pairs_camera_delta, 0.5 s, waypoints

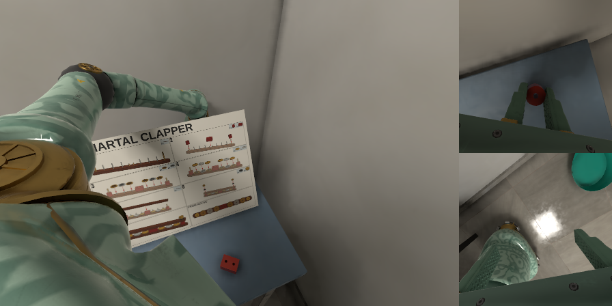R 353 749 160, -1 70 71, 1 71 -70, 110. L -98 -60 825, 5 45 89, 99 12 -11, 24. Base. Head 43 46. Camera 1402, 0 -70 -72

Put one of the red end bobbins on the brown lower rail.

R: position x=+0 y=+0 z=+0 | L: position x=+35 y=-103 z=-157 rotation rx=-2.0 ry=+16.5 rz=+18.0 grip=-24 | base forward=+0 left=+0 turn_left=+0.0 | head pan=-0.1 tilt=+0.0
